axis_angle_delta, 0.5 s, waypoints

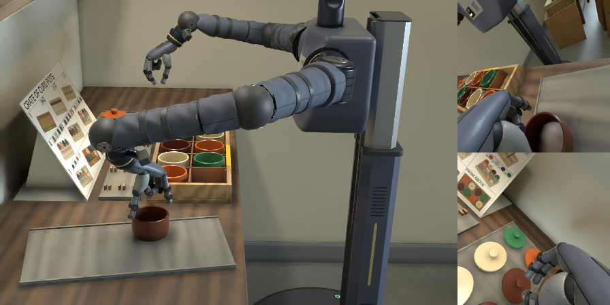R 557 -407 153, 1 1 -100, 98 19 1, 15, tips 15 32 125, 24 61 125, 6 62 125, -10 40 66, -21 39 60. L 493 412 81, 0 0 -100, 70 72 0, 66, tips 15 9 124, 15 -102 125, 6 -43 74, -10 -41 66, -21 -39 60. Base. Camera 327 1789 762, -1 -93 -37, -100 0 2

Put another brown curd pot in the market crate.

right position: 0.0 0.0 0.0; gripper: 1.5; thumb: 0.0 0.0 0.0; index: 0.0 0.0 0.0; middle: 0.0 0.0 0.0; ring: 0.0 0.0 0.0; little: 0.0 0.0 0.0
left position: 0.2 0.0 -2.3; rotation: 0.10 -0.66 -0.75 0.6; gripper: 6.6; thumb: 0.0 0.0 0.0; index: 0.0 0.0 0.0; middle: 0.0 0.0 0.0; ring: 0.0 0.0 0.0; little: 0.0 0.0 0.0
base: 0.0 0.0 0.0
